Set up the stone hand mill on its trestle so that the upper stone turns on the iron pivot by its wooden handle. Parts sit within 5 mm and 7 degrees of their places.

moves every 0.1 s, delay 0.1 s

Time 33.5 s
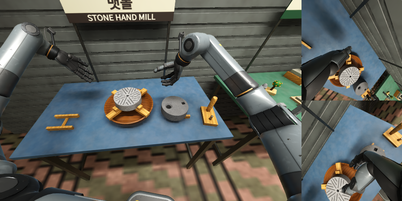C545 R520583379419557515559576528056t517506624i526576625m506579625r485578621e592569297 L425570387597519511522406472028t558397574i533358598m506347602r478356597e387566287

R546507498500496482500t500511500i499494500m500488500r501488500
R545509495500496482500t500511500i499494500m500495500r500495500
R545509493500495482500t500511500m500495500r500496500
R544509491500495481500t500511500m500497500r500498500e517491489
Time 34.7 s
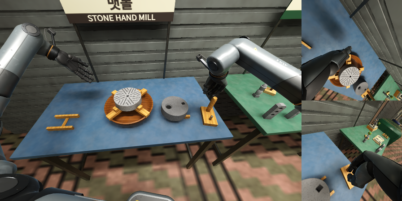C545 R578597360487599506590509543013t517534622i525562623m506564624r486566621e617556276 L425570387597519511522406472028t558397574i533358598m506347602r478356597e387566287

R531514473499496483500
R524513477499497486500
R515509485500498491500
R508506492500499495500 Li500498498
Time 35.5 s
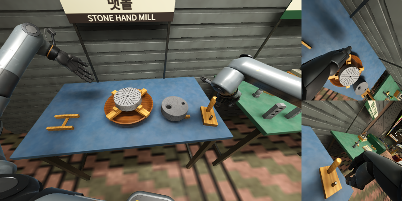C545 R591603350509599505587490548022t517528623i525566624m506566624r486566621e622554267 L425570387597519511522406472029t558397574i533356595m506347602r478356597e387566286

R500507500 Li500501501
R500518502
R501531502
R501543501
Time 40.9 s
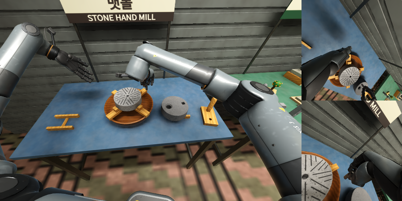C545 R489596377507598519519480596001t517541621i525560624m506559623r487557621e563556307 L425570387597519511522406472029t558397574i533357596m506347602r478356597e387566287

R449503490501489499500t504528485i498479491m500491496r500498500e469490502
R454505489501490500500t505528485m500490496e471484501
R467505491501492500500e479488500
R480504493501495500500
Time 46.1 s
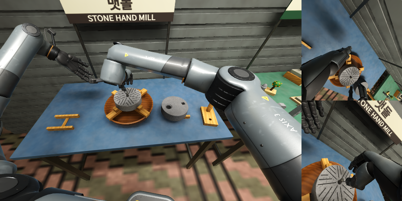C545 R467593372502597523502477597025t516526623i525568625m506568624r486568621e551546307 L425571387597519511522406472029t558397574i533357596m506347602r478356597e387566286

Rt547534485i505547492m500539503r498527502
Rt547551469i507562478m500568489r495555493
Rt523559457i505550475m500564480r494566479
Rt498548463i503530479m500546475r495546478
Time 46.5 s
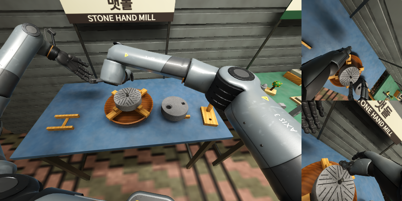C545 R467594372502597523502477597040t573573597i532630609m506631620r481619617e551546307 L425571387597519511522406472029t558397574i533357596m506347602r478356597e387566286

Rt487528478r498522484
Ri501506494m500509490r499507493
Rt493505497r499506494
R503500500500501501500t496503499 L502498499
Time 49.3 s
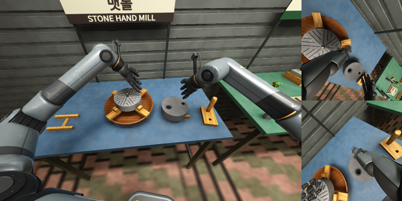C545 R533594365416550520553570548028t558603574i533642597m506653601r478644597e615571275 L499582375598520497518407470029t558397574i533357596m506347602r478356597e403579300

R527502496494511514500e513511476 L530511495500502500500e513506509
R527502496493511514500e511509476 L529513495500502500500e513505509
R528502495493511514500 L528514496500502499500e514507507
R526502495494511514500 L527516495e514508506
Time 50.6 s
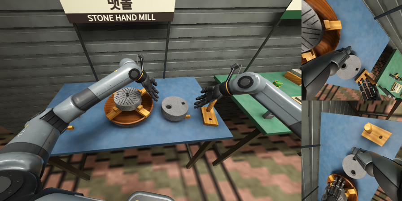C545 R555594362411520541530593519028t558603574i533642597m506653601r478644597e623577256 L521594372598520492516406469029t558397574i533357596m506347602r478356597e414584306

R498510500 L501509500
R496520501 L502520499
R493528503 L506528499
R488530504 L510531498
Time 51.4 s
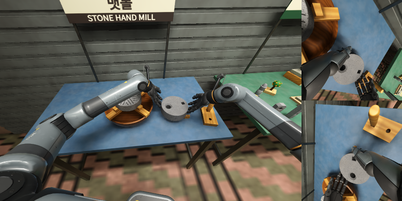C545 R547608365412522541532593519030t558603574i533642597m506657596r478648592e619583260 L528608370597521492517407468030t558397574i533357596m506344598r478352592e418590305

R472499507m500497505r501494507 L526500492m500503504r500503505
R473500506m500493510r501492510 L524501492m500505507r501508511
R477500505m500491513r502487517 L520501493m500509513r502513517
R481499503i500496505m500489516r502485520 Li500503504m500513517r502515521
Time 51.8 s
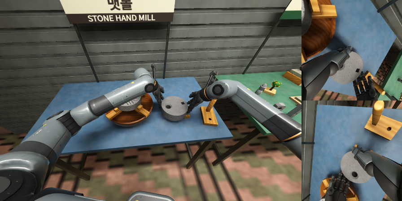C545 R542608367414529542539591516036t558603574i534647591m506664586r477655581e617581266 L533608370596528494524409467035t558397574i534354592m506337587r477345581e423589308

Ri499494508m500487518r502484522 Li499504505m500515519r502517523
Ri499493509m500485520r502482523 Li499505506m500516520r502519524
Rm500484521r502481524 L515499493m500516520r502520524
R483495502m500483522r502480524 L515496493i499504505m500518521r502521524
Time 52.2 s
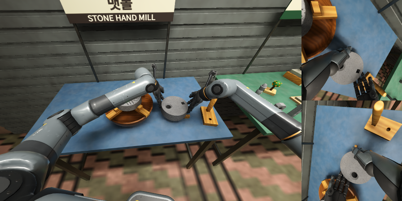C545 R542608367415531542540590516034t558603574i534646593m506662588r477653583e617580267 L533608370595530494526409467033t558397574i533356595m506340591r477347585e423589309

R484491502i499493508m500482523r503479525 L515492493m500518521r502520523
R484486501i499493508m500481523r503477526 L515487493i500504504m500519521r502522524
R485481500m500479523r503476526 L514482493m500520522r503523525
R485479499i499493507m500477524r503476526 L514479491m500521522r503524526
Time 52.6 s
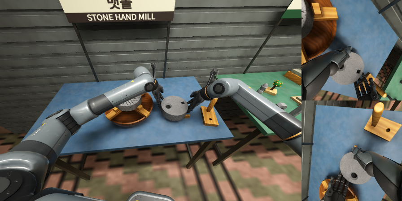C545 R543607366414530542539591515032t558603574i533643596m506660592r477651587e617580265 L532607369595529494526409468032t558397574i533358597m506341592r477348586e422588307

R484480498m500477524r503475525 L514480490m500522523r503525526
Rm500475524r503475524 L516484490m500523523r503525526
Rm500477522 Lm500524523r503526526
R482490501m500476522 Lm500525524r503527526
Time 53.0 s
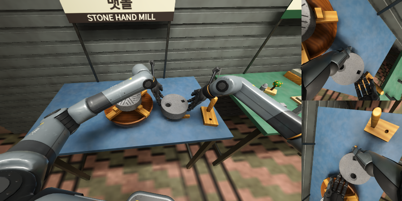C545 R544604366414530542539591515028t558603574i533639600m506657597r478648592e618578265 L531604370595529494526409468030t558397574i533359598m506342595r477350589e422587308

Rm500475523r503475523 Li500500501m500526524r503526525
Ri500498502m500474523r503474523 L518489489m500527525r503527525
Rm500473523r503473523 Lm500527525r503528525
Ri500499501m500472524r503472524 Li500499499m500526523r503529526
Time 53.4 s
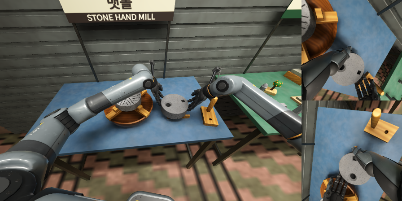C545 R544604366414530541539591515028t558603574i533639600m506656597r478648593e618578265 L531604370595530493526409467029t558397574i533359599m506344597r478351591e421587308

Ri500500501 Li500498498m500527524r503530525
Ri500501499m500472523r503472523 Li500498497m500528524r503530525
R479483501i500502498m500472524r503471524 L518483489498502488500m500529524r503531526
R477476501505500512500m500471524 L515476490m500529524
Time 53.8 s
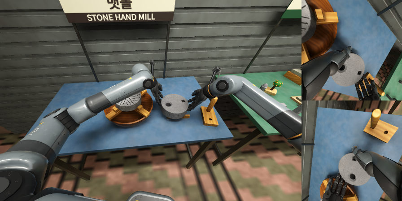C545 R545604366414531541540590515028t558603574i533640600m506655599r478647594e618578265 L530604370595530493527409467029t558397574i533358598m506345599r478353593e421587308

R472467500i500503497m500470524r503470524 L509467491498503488500i500501500m500529524e498497501
R465459500504500512500m500470524r503470524 L502460491497504488500i500501500m500529524r503531525
R456453502504501512500 L493454493497504488500m500529523r503531524
R447452503504502512500 L483453494497504488500i501496495
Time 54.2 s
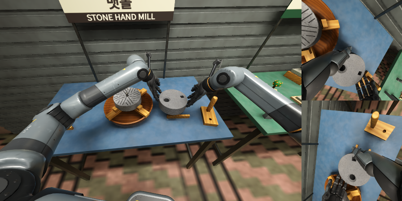C545 R538591366416531544540591513028t558603574i533643597m506653601r478645596e616573270 L523591371595530491526409467026t558397574i533362603m506347602r478355596e417580309

R439456503505502512500 L475456495497505488500
R434461503505501512500m500471522r503471522 L471462495497505488500
R431465504505501512500 L469468495497505489500m500528521
R430469504505502512500 L468472495497505489500
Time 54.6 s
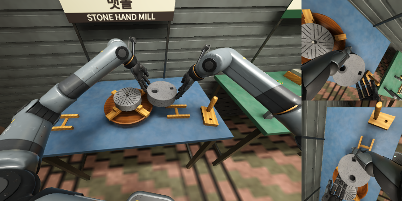C545 R519579368417531547540591511028t558603574i533643597m506652602r478644597e608568284 L503578373594530486525409467027t558397574i533360600m506347602r478355596e408574306

R430473504505502512500 L466476495497505489500i500501500
R428476503505502512500m500472521 L465479495497505489500i500497496m500527520r503529522
R428480504505503512500e455503528 L465483495497505488500
R428484504505503512500e455503524 L466487495496505488500
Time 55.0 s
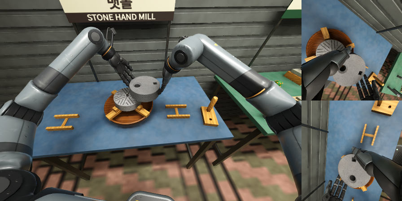C545 R496573370420531551541591509028t558603574i533643597m506652602r478644597e592563297 L480572375593531482523409466026t558397574i533361601m506348602r478356597e400570300

R433488504505502512500m500473521e458502519 L471492494496505489500m500526520r503528522
R442490503505502512500 L479494494497505489500i500501500
R454492502 L491496493i500497496r503528522
R466492502 L502496492496503489500
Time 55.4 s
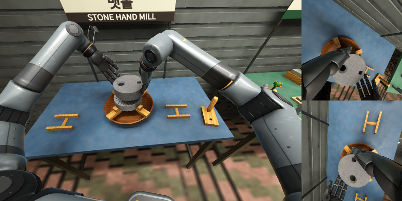C545 R478574371421531553541591506028t558603574i533643597m506652602r478644597e578561303 L462573377593531478523409466026t558397574i533362602m506347602r478355596e396568296

R477491501m500474521 L513495490m500526521
R483490501r503471522 L519493490
L520493490m500526521r503529522
Rm500474520 Li500501500
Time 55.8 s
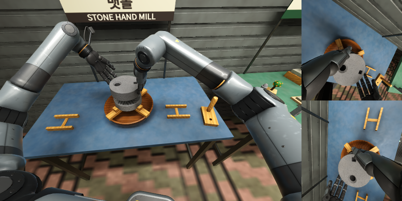C545 R475574371421531553540591506028t558603574i533643597m506652602r478644597e575561304 L460573377592531477523409466027t558397574i533360600m506347601r478355596e395568296

Li500497496
R483491501507501511500 L519496491497502487500i500501500r503530522
R482494501507502510500 L518499491497503486500i501496494
R481497500507502509500 L518503490497504486500
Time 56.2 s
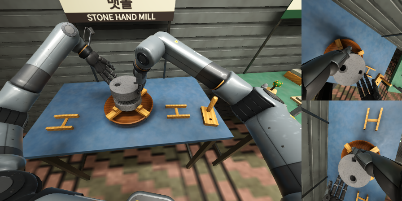C545 R475575371423532555542591507028t558603574i533643597m506652602r478645597e575560304 L460574377592530476521409465026t558397574i533362602m506347601r478355596e395569296

R480500500507503509500m500475519 L519506490497504486500
R481502501 L519506490
R483502501 L520505490496503488500r503530523
R484503502 L520506490i500501500m500527521
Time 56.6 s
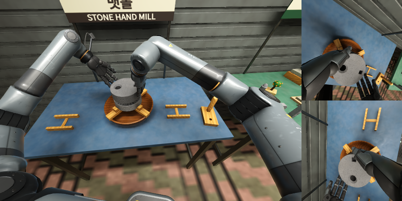C545 R474580371425534557545589506028t558603574i533643597m506652602r478645596e574561304 L459579377592528474518408464027t558397574i533360600m506347601r478355596e395571295

R485502502m500476519 L519505491i500497496
R486499502 L518503491496501488500
R487497501 L518501491r503529522
R488498502506500511500 L519502492
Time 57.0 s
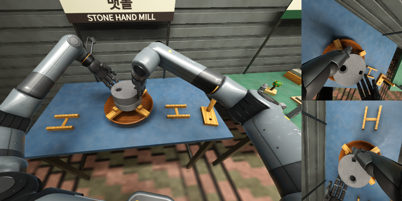C545 R475583371425533557544589507027t558603574i533643597m506651603r478643598e574563305 L459583378592528474518409462026t558397574i533360600m506349603r478357598e395573295

Rm500477518
Li500501500r503527520
Rr503474519 L519500492i500497496r503526519
Rm500479516r503475518 Li500501500m500523518
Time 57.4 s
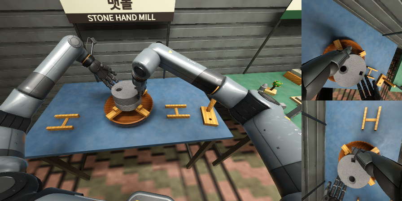C545 R475584371425534557545589506027t558603574i533643597m506650604r478642599e574563305 L459583378592529474518409462025t558397574i533361602m506350604r478358599e395573295

R488496503m500480516 L516499493i501496494r503525519
R493495500r503476518 L511499496m500522517r503524518
R502493496m500482515 L502498500m500520516
R513492491 L492497505m500520515
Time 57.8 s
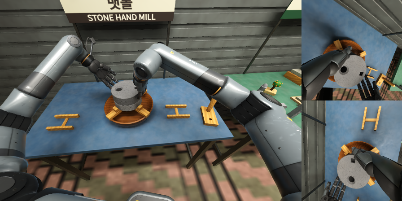C545 R477584369425531558543590507024t558603574i533643597m506645609r479637604e578564303 L457583379593526473515408464023t558397574i533360600m506355610r479363604e396573295

R518488488m500487510r502478514 L481490506496499491500r502521514
R519484488m500493504r502486509 L472481505497496493500i500501500r502514509
R515480491m500506496r501496503 L465473503498493496500i500497496m500499500r501504502
R509476495m500515488r498515491 L460466501499490499500m500485489r498484490
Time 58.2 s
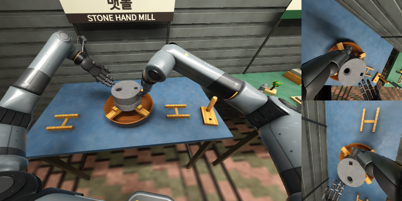C545 R484578366423524559537592511018t558603574i533643597m506633618r481618617e585565301 L447578382595519476511406467014t558397574i533362602m506371621r481382618e396572297

R504473497m500517485r498520486 L460461499500488500500m500481486r498481486
R503472497m500512488r498518486 L460460498500487500500m500485487r498482486e485478487
R503475497m500507493r499511490 L467465497500490500500m500491492r499490491
R504482498r499507492 L477473498501493500500i500501500m500494493r499492493
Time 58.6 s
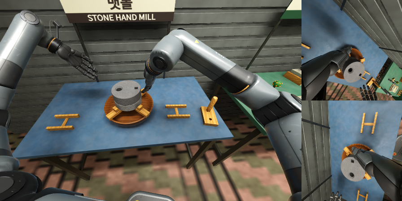C545 R486566364422523559536593511028t558603574i533643597m506652602r479639603e588560300 L429560382598520495517406470025t558397574i533360600m506351606r479361602e389561291

R503490500r499505494 L487484500500495500500i500497496r499495495
R501496501 L495494501i500501500
L499499500500500500500i501496494r500499498
hold
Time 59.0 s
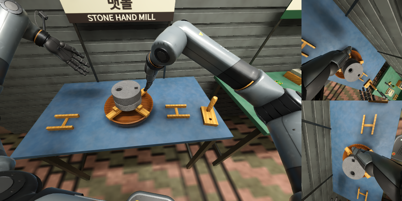C545 R487563364422523559536593511028t557603574i533643597m506653601r478644597e588558300 L425556382598520499518406470026t558397574i533362602m506348602r478356598e388559290

hold
hold
Rt501500500
Rt513490505i499495506m500497503r500500501 Li500501500
Rt523465522i498487513m500489510r501494507 Li500497496
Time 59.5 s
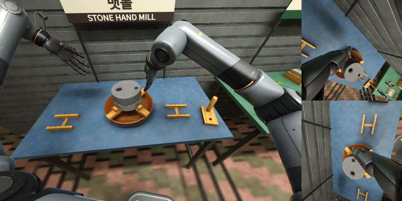C545 R487563364422523559535593511029t560602575i533642597m506653602r478644597e588558300 L425556382598520499518406470027t558397574i533361601m506347601r478356597e388560290

Rt512434540i497472523m500473519r502484514
Rt476412545i497470521m500462519r503475518
Rt441415530m500469513r503472516
Rt449444512i499487506
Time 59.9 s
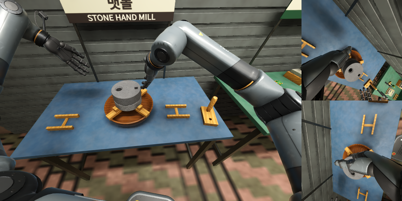C545 R487563364422523559535593511070t565531619i530614620m506621622r480625613e588558300 L425556382598520499518406470027t558397574i533360600m506347601r478356597e388560290

Rt465469498m500491501r501487506 Li500501500
Li500497496
Rt493495498 Li500501500
Li501496494
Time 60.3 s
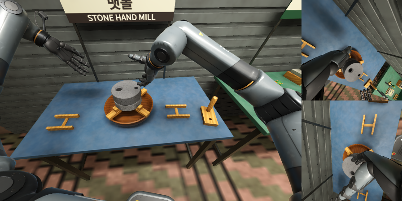C545 R487563364422523559535593511096t519488622i529606623m506608624r482608621e588558300 L425556382598520499518406470026t558397574i533361601m506347601r478356597e388560290

hold
R504500500500499499500t499511502i499490502m500494501r500494500
R510502500500498496500t500517502i498485502m500489501r501489500
R520505501499496493500t500517501i499485501m500488500r501489500
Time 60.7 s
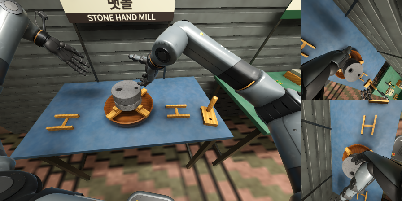C545 R489563364422525558538592512088t517496623i528598625m506602625r482602621e590558300 L425556382598520499518406470027t558397574i533360600m506347601r478356597e388560290

R530508502499493489500t500512500i499489500m500489500r501489500 Li500501500
R538510502499491486500t500511500i499490500m500489500r501489500 Li500497496
R541511502498490484500i499489500m500488500r501489500
R542512502498489483500t500509500i499489500m500488500r501489500e518497488
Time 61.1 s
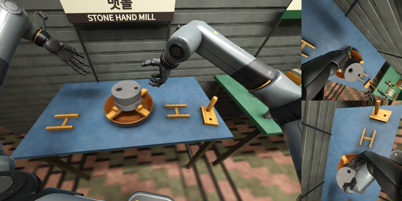C545 R502568364422539549551585515061t517509624i527585625m506590625r484590621e595557296 L425556382598520499518406470026t558397574i533361602m506347601r478356597e388560290

R542512502499489484500i500496500m500488500r501488500
R542512503499490484500t500503500i500496500m500495500r500495500
R541512503498490483500t500502500m500496500r500495500 Li500501500
R541513502498490483500t500504499i500495499m500499499 Li500497496
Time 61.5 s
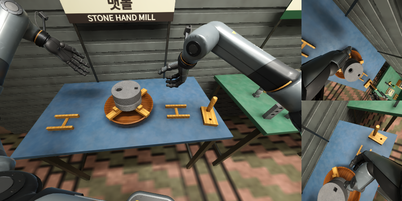C545 R521574365427559536568570523045t517516624i526577625m506578625r485578621e603555291 L425556382598520499518406470027t558397574i533360600m506347601r478356597e388560290

R540513502499490484500t499500500i500499500m500498500 Li500501500
R540512502499490484500t500503500i500498500m500498500 Li501496494
R541513502498490483500t500499500i500502500m500499500
R541513502498490483500i500501500
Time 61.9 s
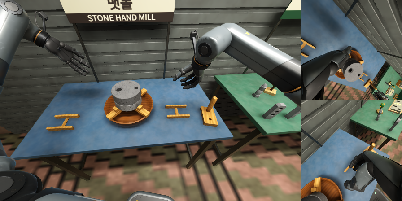C545 R541581365442578522580549535040t517518623i526575625m506576625r485576621e610551285 L425556382598520499518406470027t558397574i533361601m506347601r478356597e388560290

R540513502499490484500t500499500
R539514502499490484500
R539514502499490484500 Li500501500
R539514501498490484500 Li500497496
